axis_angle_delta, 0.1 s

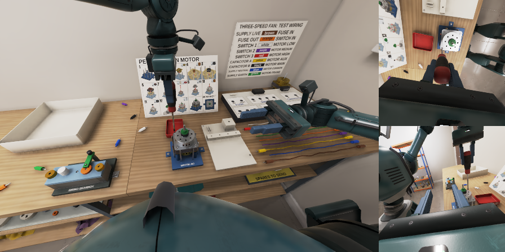R 326 -215 240, 0 100 0, 100 0 0, 48. L 454 -12 264, 0 -1 -100, -99 12 0, 29. Base. Head -10 45. Camera 110 -13 471, 70 -12 -71, -17 -99 0

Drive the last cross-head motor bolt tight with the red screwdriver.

right position: 0.0 0.0 0.0
left position: 0.0 -0.2 -0.1; rotation: 0.00 0.00 1.00 17.0; gripper: 0.0
base: 0.0 0.0 0.0
head: 0.1 0.0
